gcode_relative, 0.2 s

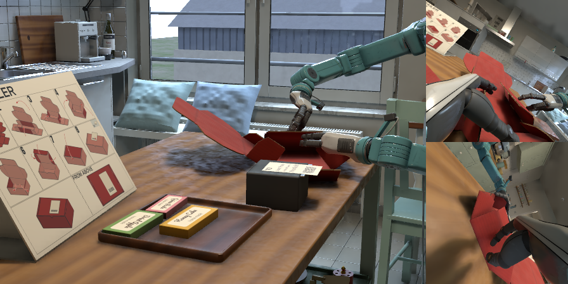R 530 -115 896, 47 28 -84, -11 96 27, 43, tips 16 29 124, 21 59 125, -4 116 121. L 478 94 917, 3 -97 -22, -99 0 -13, 96, tips 15 12 123, 21 -106 124, 4 -106 125. Base. Camera 873 1628 1253, -6 -98 -21, -100 7 0

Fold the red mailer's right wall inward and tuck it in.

T1 G91 G1 X-0.5 Y-2.3 Z-3.4 A0.7 B-4.2 C0.3 S27.3
T1 M100 (thumb) 0.1 1.5 0.0
T1 M100 (index) 0.0 -3.5 0.1
T1 M100 (middle) -0.1 2.0 0.8
